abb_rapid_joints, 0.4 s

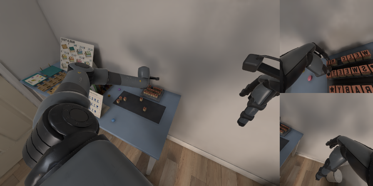R joints 94 67 -55 120 -99 94 -107, 441 -53 382, 0 0 -100, 100 0 0, 96, tips 17 -13 122, 29 106 123, 6 107 125, -18 107 121. L joints 45 72 -71 88 37 -49 86, 649 435 43, 4 0 -100, -84 -54 -3, 9, tips 17 -29 123, 25 -63 125, 6 -45 63, -14 -42 56. Torso joints 666. Camera 112 53 622, 53 45 -72, 65 -76 0
T_ROB_R: MoveAbsJ [93.7,67.2,-55.3,120.3,-99.1,94.2,-106.9], vmax, fine, tool0;
T_ROB_R: g_MoveTo 96.0;
T_ROB_R: Set_thumb [16.8,-12.7,121.9];
T_ROB_R: Set_index [29.1,106.0,123.5];
T_ROB_R: Set_middle [5.6,107.0,124.6];
T_ROB_R: Set_ring [-18.0,106.8,121.1];
T_ROB_L: MoveAbsJ [45.0,71.8,-70.8,87.6,36.7,-48.8,85.9], vmax, fine, tool0;
T_ROB_L: g_MoveTo 9.1;
T_ROB_L: Set_thumb [16.7,-28.6,122.8];
T_ROB_L: Set_index [25.0,-63.4,124.7];
T_ROB_L: Set_middle [5.6,-44.9,63.4];
T_ROB_L: Set_ring [-13.5,-42.5,56.3];
Set_torso [665.6];

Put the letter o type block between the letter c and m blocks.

T_ROB_L: MoveAbsJ [45.5,75.3,-69.3,91.8,38.8,-50.8,84.9], vmax, fine, tool0;
T_ROB_L: g_MoveTo 10.1;
T_ROB_L: Set_thumb [16.6,-28.0,123.0];
T_ROB_L: Set_index [24.9,-64.0,124.7];
T_ROB_L: Set_middle [5.6,-43.9,68.4];
T_ROB_L: Set_ring [-13.5,-41.5,59.8];
